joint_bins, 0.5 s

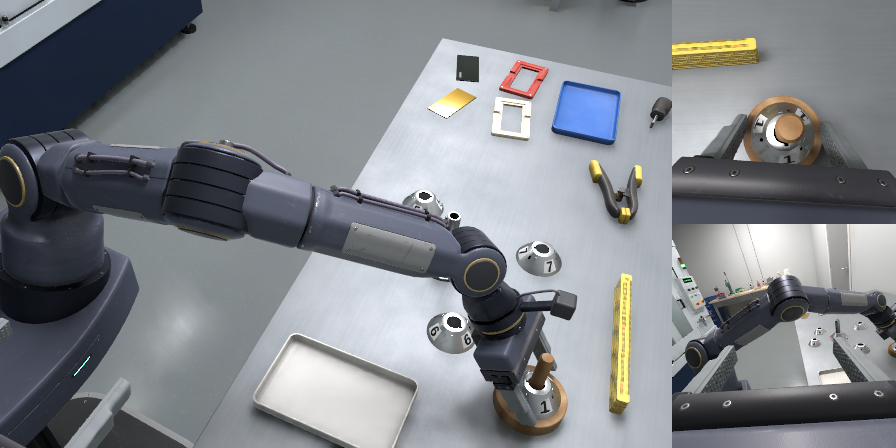R joints -1 14 -7 108 65 87 66, 386 -63 331, -10 99 -7, 98 9 -16, 110. L joints -12 71 -61 53 64 42 136, 759 310 40, 56 -1 -83, -2 -100 0, 83. Torso joints 509. Camera 727 -214 798, -33 62 -71, 88 47 1

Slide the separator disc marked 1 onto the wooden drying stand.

128 128 128 128 128 128 127 255 116 115 114 135 125 142 132 192 129
